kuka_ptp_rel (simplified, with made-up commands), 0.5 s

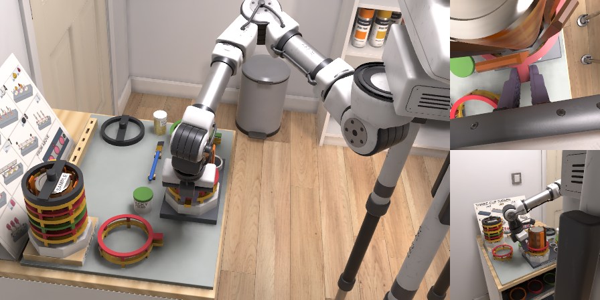R joints 51 103 -105 129 -93 87 167, 604 4 108, 1 -30 -96, -100 0 -1, 15. Torso joints 669. Base. Camera 512 894 1005, 2 -77 -64, -99 -9 8

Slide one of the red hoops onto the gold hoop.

PTP_REL {A1 -0.43, A2 -0.38, A3 -0.88, A4 -0.22, A5 -0.76, A6 -0.26, A7 0.30}
GRIP(0.1)
